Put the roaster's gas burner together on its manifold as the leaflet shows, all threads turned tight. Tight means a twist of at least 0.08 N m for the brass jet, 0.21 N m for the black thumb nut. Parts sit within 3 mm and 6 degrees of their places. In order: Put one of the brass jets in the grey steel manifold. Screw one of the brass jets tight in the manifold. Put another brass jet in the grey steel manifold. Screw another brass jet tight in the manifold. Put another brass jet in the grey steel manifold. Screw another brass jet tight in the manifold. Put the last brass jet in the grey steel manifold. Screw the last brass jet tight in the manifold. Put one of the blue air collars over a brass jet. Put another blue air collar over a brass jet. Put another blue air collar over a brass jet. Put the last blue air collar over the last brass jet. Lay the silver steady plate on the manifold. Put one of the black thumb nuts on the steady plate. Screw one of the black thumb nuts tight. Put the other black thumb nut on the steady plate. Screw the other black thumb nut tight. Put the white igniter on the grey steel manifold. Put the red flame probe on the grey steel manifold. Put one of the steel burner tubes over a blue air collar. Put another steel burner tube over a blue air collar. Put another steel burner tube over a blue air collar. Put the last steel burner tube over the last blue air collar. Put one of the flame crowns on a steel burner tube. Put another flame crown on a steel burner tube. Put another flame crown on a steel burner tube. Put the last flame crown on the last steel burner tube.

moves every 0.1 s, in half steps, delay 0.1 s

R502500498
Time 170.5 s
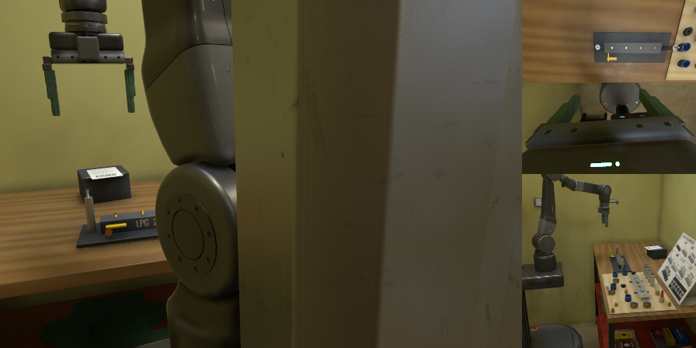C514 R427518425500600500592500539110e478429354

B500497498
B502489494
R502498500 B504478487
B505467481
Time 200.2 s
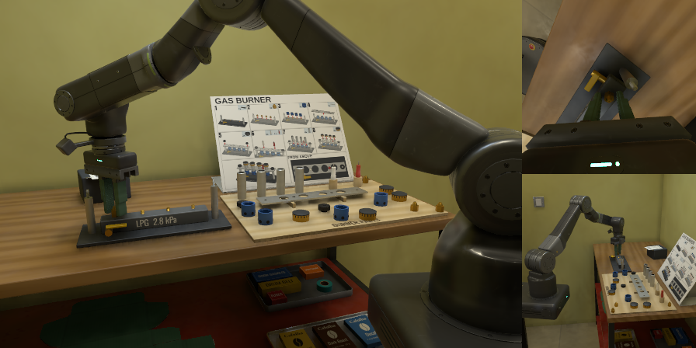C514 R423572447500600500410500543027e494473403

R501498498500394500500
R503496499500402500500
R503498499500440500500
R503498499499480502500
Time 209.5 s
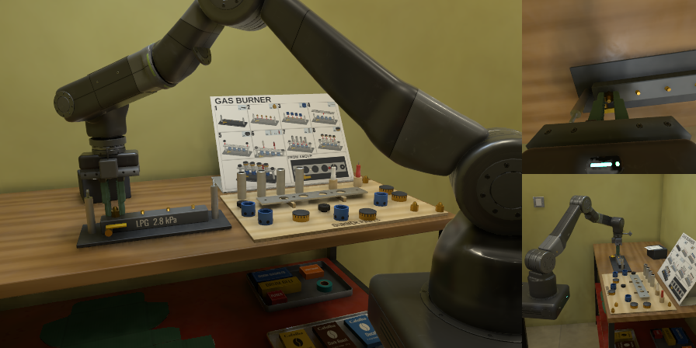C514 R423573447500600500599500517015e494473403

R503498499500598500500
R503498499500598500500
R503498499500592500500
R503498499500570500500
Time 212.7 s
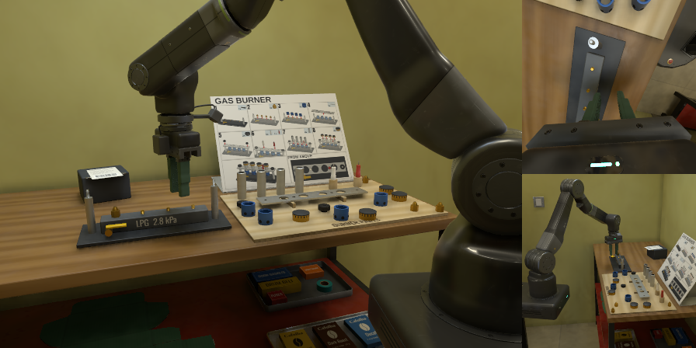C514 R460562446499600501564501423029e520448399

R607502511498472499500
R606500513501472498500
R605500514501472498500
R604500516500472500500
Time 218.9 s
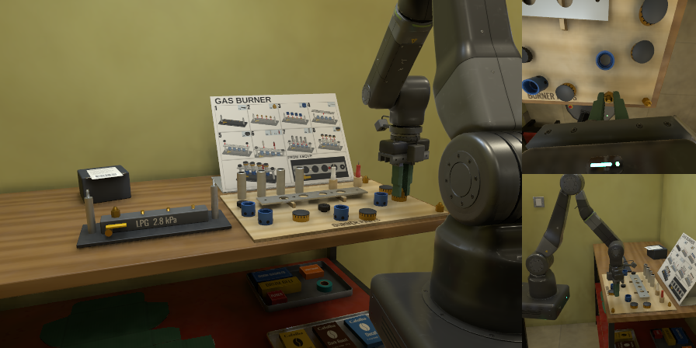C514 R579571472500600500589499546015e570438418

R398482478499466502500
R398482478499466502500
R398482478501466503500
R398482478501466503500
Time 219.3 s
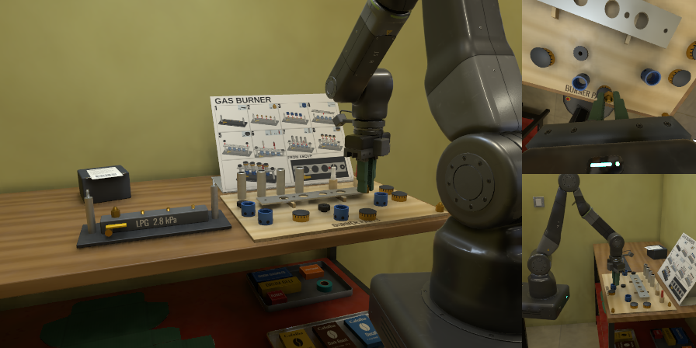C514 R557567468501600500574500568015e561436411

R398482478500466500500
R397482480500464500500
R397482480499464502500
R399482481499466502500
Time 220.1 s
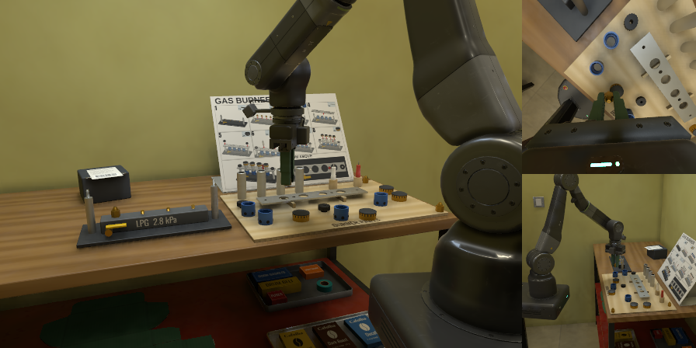C514 R511560459501600500530500596015e546436402

R398486482500466500500
R399486483502464501500
R398486485501464503500
R397486487499466502500
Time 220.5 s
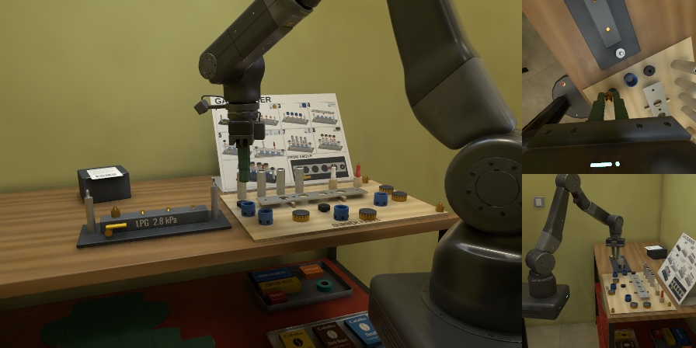C514 R485556454501600501500499600015e533441401

R399490488499466502500
R399492491499466502500
R398494492500466500500
R397498494500466500500
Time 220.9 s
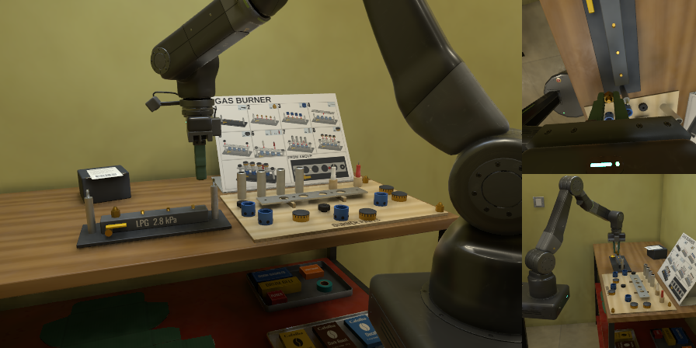C514 R465555452500600500477500597015e524446401

R402506497501468503500
R413512499501472503500
R430520498500476500500
R447530497500482500500
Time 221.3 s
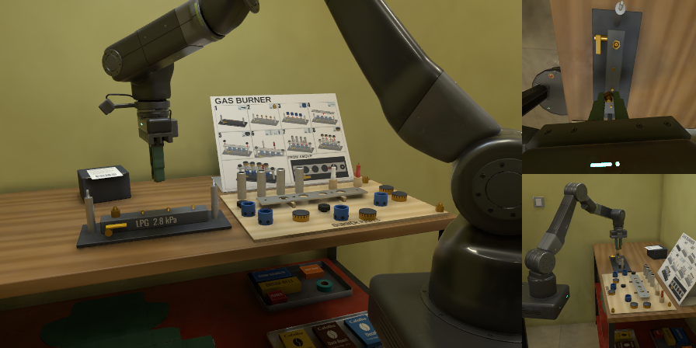C514 R443556452500600500454500589015e510456403

R471532498501490503500
R489526498501496503500
R500514500
hold
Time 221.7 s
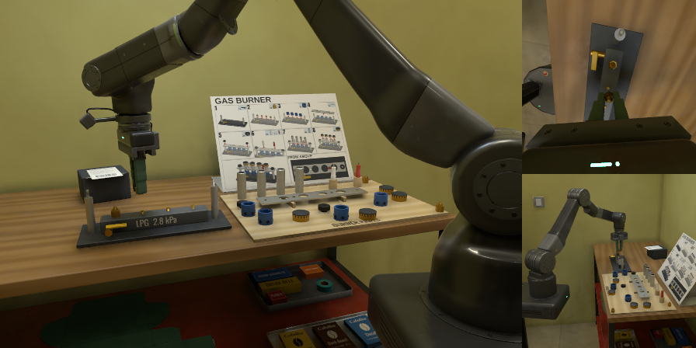C514 R435563452500600500446500584015e504462404

R503498499
hold
hold
hold
hold
R503498499
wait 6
R504512498
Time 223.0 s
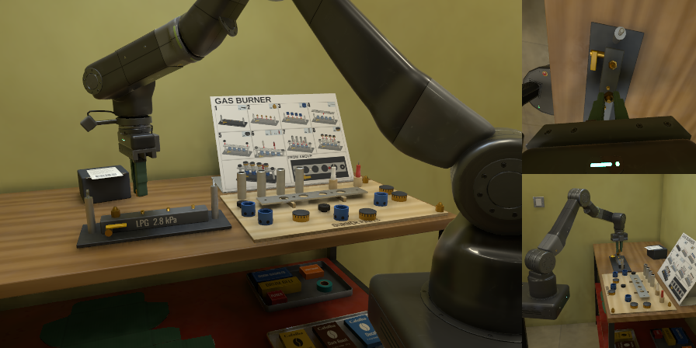C514 R436563452500600500446500584015e504463404

R505526496
R502534497
R502532497
R504526498
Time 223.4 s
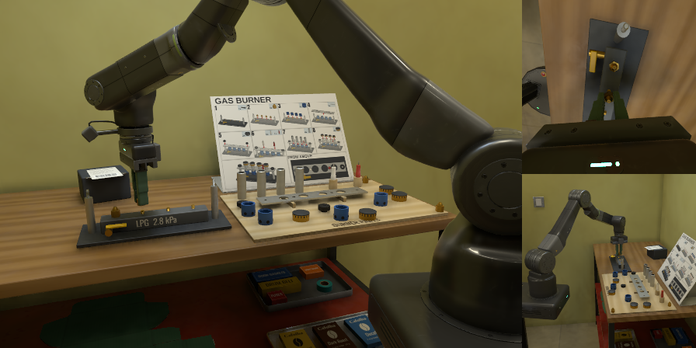C514 R436570451500600500446500584015e502465405

R503516499
hold
hold
R501500498500542500500
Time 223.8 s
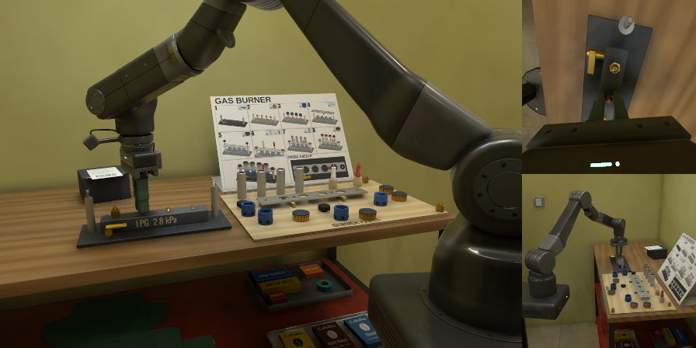C514 R436572451500600500446500584015e501466405

R501500498500586500500
R503500499500600500500
R503500499500600500500
R503500499500602500500
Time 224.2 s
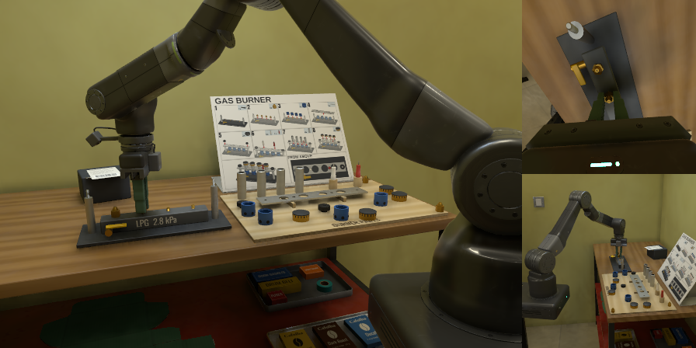C514 R436572451500600500504500600015e501466405

R503500499500602500500
R503500499500602500500
R503500499500600500500
R503500499500600500500
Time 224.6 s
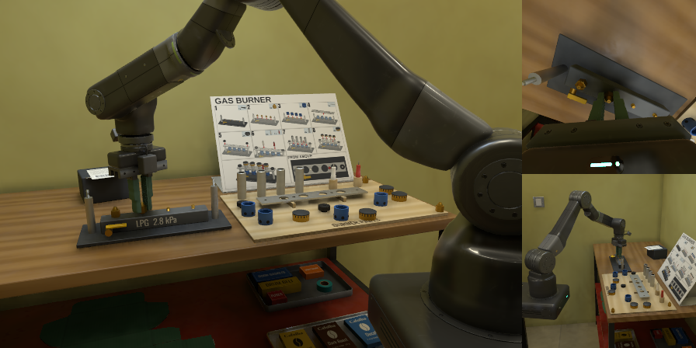C514 R436572451500600500579500562015e501466405

R503500499500602500500
R503500499500602500500
R503500499500602500500
R503500499500602500500
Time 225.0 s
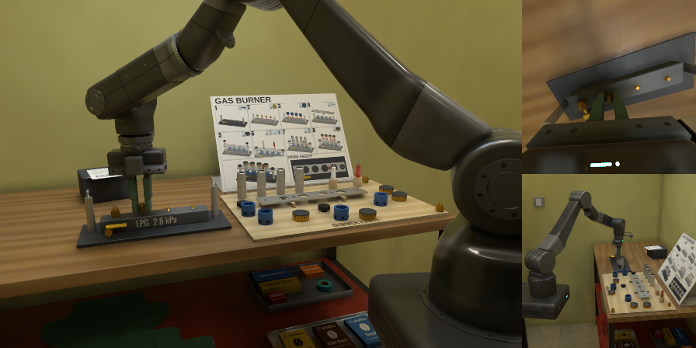C514 R436572451500600500600500499015e501466405

R503500499500600500500
R503500499500600500500
R504500500500602500500
R504500500500602500500
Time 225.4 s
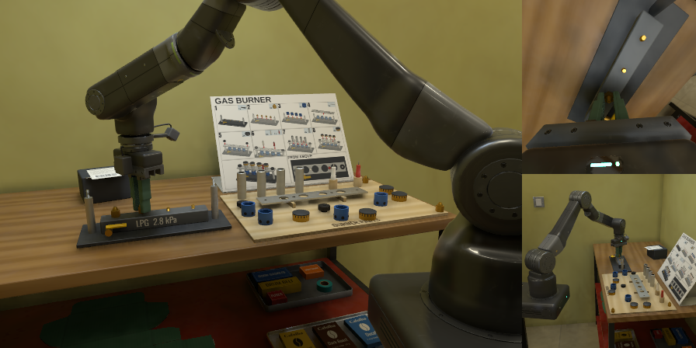C514 R436572451500600500571500429015e501466405

R504500500500600500500
R506500499500600500500
R504500498500594500512
R504500498500560500500
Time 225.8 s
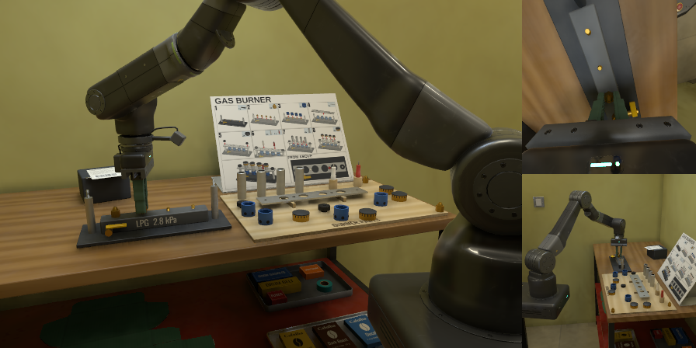C514 R436572451500600500502500400015e501466405

hold
hold
hold
hold
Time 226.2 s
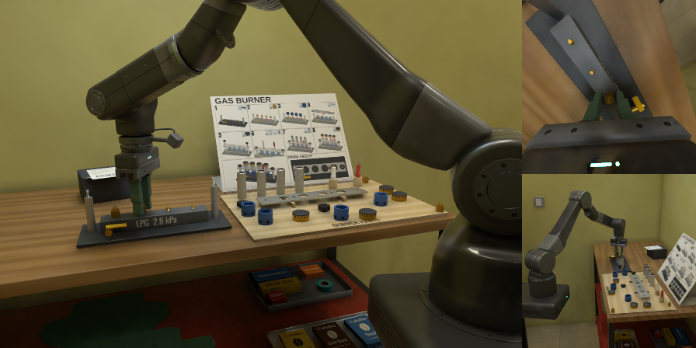C514 R436573451500600500485500401027e501466405

R500498500500492500500
R500498500500456500500
R503498499500416500500
R503498499500398500500
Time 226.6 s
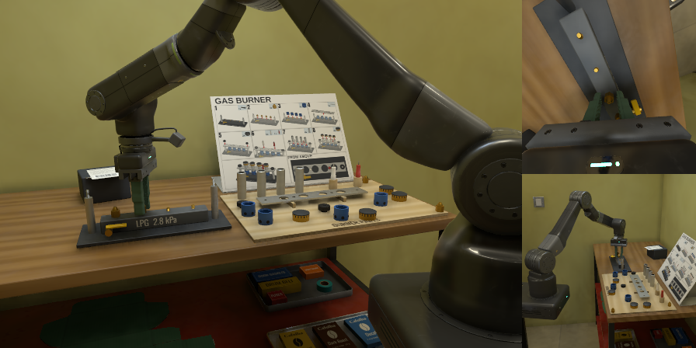C514 R436573451500600500508500400027e501466405

R501498498502394501500
R501498498500394500500
R503496499500394500500
R503498499500394500500
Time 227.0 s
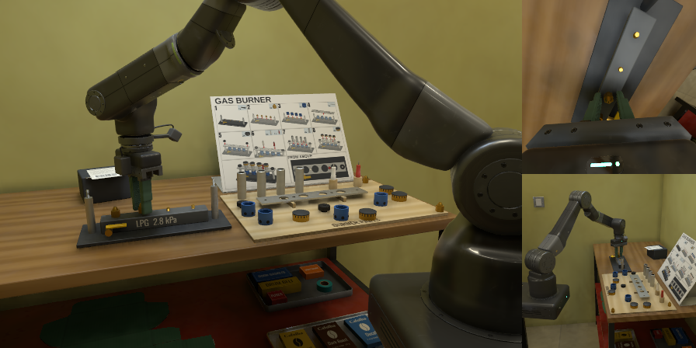C514 R436573451500600500577500437027e501466405

R501498498500394500500
R501498498500396500500
R503498499500396500500
R503498499500394500500
